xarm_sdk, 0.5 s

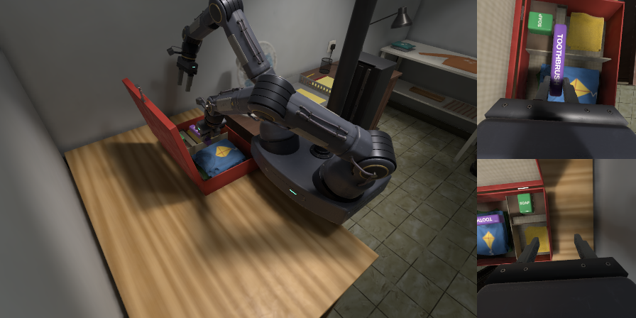R 203 -658 250, 31 0 -95, 0 -100 0, 71. L 268 -362 155, 1 -46 -89, -100 -3 0, 25. Base. Camera 694 411 802, -46 -59 -66, -80 60 2
right.set_servo_cartesian([203.1, -657.6, 250.2, -180.0, -18.0, 0.3])
right.set_gripper_position(546)
left.set_servo_cartesian([268.4, -361.9, 155.4, 179.8, -27.7, -88.1])
left.set_gripper_position(195)
base.move(0.0, 0.0, 0.0)

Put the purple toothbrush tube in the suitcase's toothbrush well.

right.set_servo_cartesian([203.1, -657.3, 250.4, -179.9, -18.0, 0.3])
left.set_servo_cartesian([269.8, -435.7, 127.2, 180.0, -27.9, -89.1])
left.set_gripper_position(167)
base.move(0.1, 0.0, 0.0)
